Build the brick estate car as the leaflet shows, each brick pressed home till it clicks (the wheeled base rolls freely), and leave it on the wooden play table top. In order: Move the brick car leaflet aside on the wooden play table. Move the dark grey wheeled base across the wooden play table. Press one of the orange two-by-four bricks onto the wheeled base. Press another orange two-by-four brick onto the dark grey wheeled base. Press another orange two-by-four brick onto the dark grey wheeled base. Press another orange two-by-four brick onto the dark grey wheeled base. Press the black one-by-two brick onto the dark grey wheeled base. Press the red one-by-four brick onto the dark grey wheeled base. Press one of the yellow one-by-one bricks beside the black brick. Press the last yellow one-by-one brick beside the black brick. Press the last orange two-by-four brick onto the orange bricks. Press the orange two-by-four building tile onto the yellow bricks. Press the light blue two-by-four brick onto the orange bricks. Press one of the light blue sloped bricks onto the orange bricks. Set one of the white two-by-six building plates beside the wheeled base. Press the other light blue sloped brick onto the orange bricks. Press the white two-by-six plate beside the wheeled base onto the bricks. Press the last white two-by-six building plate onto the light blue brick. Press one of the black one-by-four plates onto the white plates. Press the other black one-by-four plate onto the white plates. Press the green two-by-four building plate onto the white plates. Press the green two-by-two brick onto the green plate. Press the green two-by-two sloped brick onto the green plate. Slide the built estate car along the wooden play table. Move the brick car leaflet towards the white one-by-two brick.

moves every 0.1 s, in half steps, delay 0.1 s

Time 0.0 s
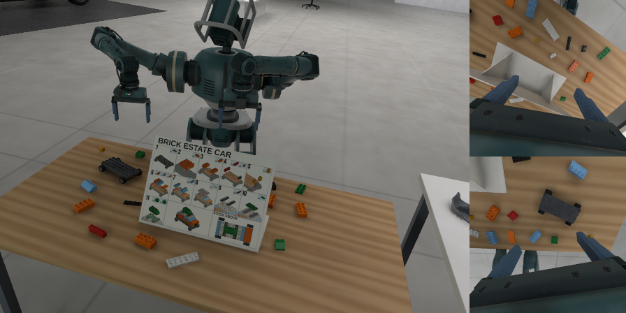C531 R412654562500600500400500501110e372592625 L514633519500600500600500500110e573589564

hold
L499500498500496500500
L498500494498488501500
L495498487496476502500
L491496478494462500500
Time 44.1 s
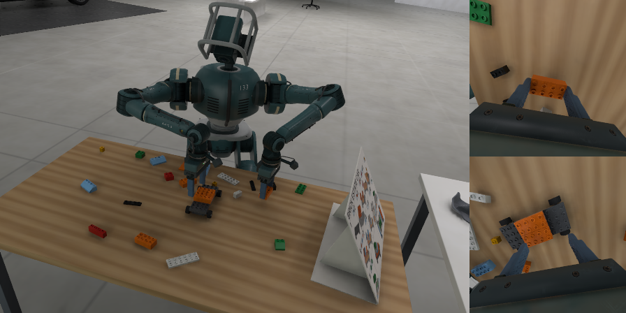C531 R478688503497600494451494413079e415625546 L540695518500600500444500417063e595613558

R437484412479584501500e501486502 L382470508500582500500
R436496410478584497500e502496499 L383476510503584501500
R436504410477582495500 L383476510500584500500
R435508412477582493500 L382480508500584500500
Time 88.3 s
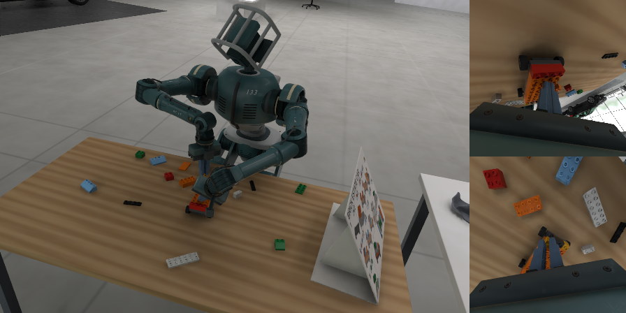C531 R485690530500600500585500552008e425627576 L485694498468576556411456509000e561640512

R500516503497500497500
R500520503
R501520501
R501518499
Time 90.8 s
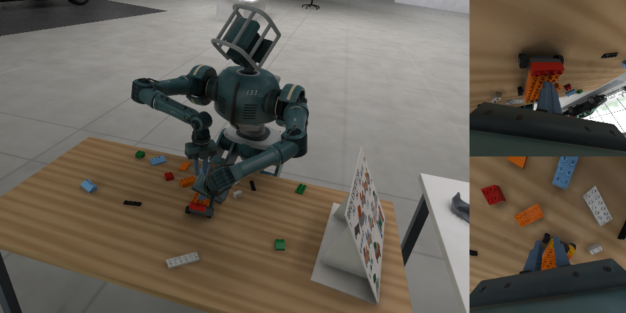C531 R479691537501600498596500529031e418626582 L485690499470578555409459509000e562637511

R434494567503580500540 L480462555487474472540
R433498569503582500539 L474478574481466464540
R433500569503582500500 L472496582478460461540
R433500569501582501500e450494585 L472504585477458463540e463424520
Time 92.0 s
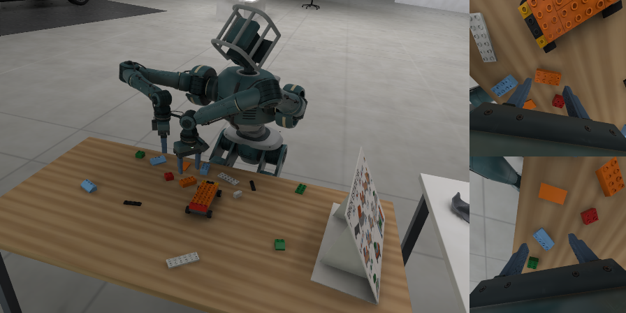C531 R437689580500600499508499400079e393630642 L470695541500600500418500443071e535604530

R453500549503558500500 L499516499
R464500537501544501500
R476500524501528501500 L500502500
R485500513500516500500
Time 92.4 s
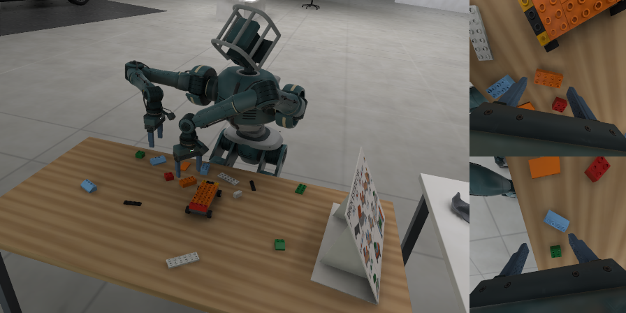C531 R429689588500600500474500403079e395634656 L469697541500600500418500442079e534605530

hold
hold
hold
L499518499
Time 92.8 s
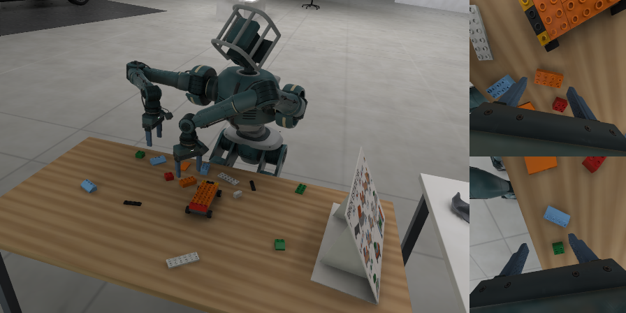C531 R428689589500600500471500404079e395634657 L469697541500600500418500442079e534605530

L499534499
R500500500 L499544499
L499544501500498500500
L500534500
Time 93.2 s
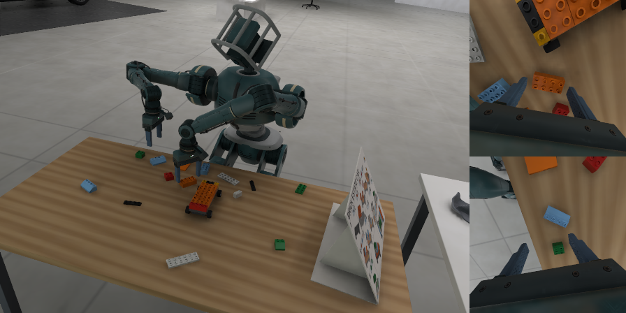C531 R428689589500600500471500404079e395634657 L469705541500600500419500442079e531610530

L499520499500500500460
L499508499500500500460
L500502500500500500460
L500500500500500500460
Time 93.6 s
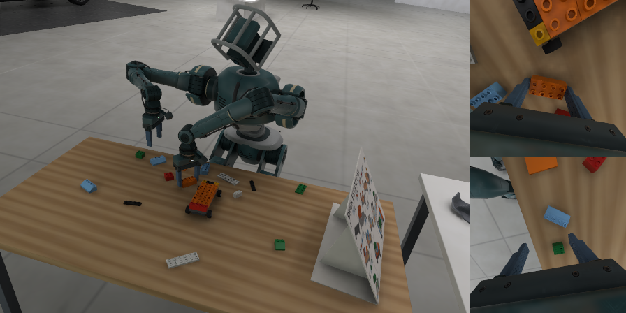C531 R428689589500600500471500404079e395634657 L469708541500600500419501442063e530611529

L500500500500500500490
L500500500500500500490
L501500501500500500490
hold
hold
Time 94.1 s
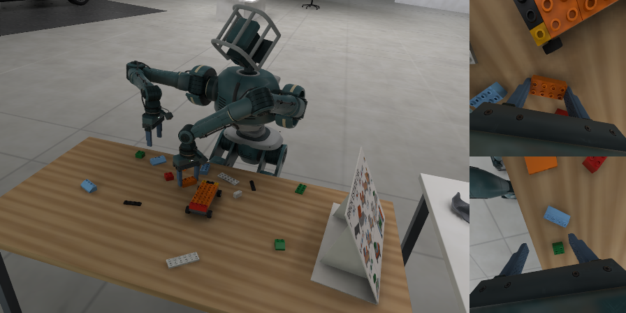C531 R428689589500600500471500404079e395634657 L469708541500600500419500442063e530611529

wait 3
R510500495 L500488500
R521502489 L500474497
R537502483 L502456491500506500500
R553504475e492476434 L509442481500514500500
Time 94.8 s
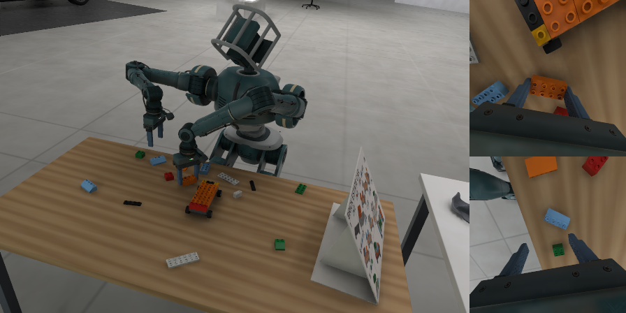C531 R431690587500600500471500404079e394633652 L469704541500600500418500442063e532609529

R573506464 L520432454500530500500
R588508456 L532434426500544500500
R597510453500500500500 L541450407500556500500
R594514453 L543466399500564500500
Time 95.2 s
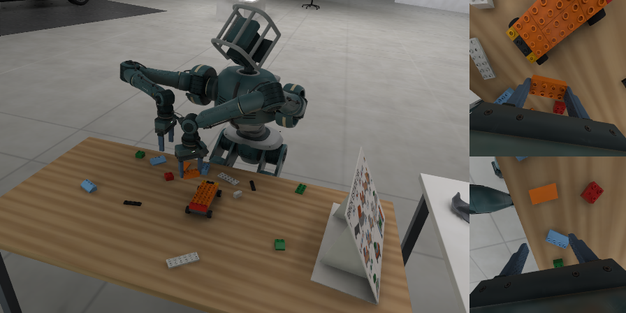C531 R447691580500600500471500404079e394627628 L474691529500600500407500464063e544605524

R575524462e523492394 L546480393500568500500
R553530475e520502427 L544490394499566501500
R526530489e514506461 L535504416497554500500
R508526497e505510486 L525520442499538499500
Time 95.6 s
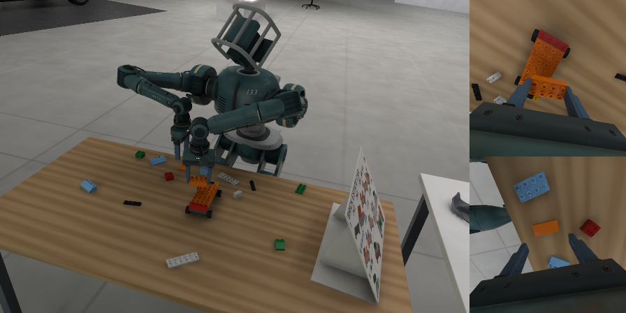C531 R462696573500600500471500404079e398627611 L484687507500600500401500510063e555611518

R499514499 L513524471499520499500
R497506500 L505524491
L500516500
hold
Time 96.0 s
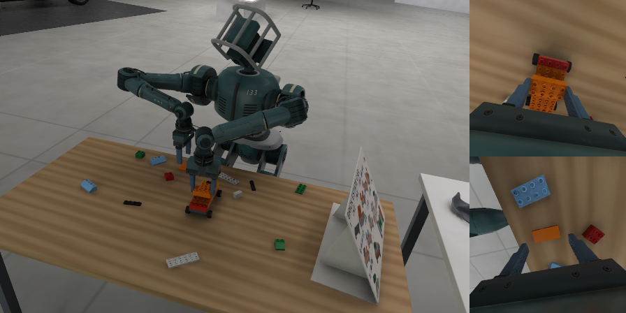C531 R462699573500600500471500404079e398628611 L487692502501600500403501523063e556614516

R500500500
hold
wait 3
L497506500
L494510500
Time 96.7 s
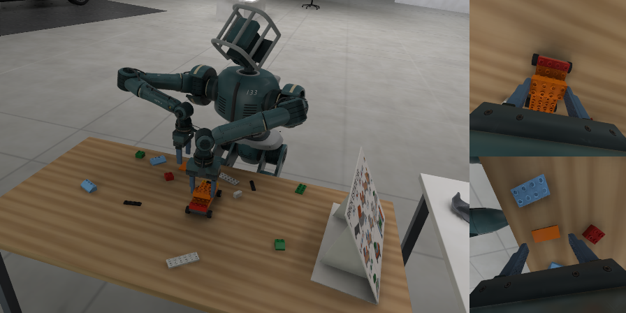C531 R462699573500600500471500404079e398628611 L486693502500600499403501523063e556614516

L497512500
L500510500
L501514501
L501518501
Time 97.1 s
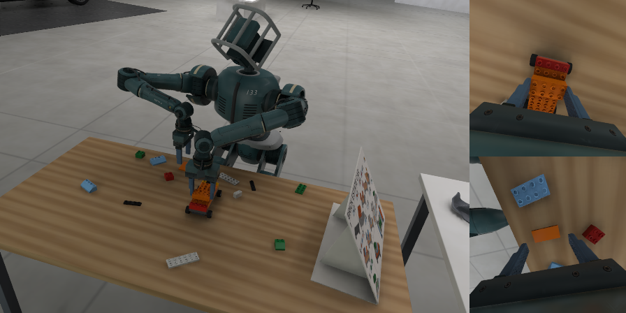C531 R462699573500600500471500404079e398628611 L486695502500600499403501523063e555615516

L503526503501500499500
L504536504503500497500
hold
hold
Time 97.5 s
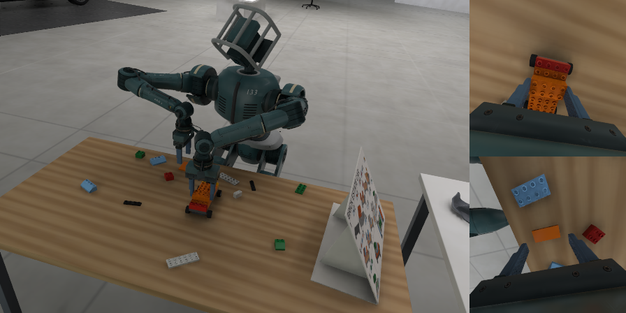C531 R462699573500600500471500404079e398628611 L486695502500600499403501524063e555616516

L504532501
hold
hold
hold
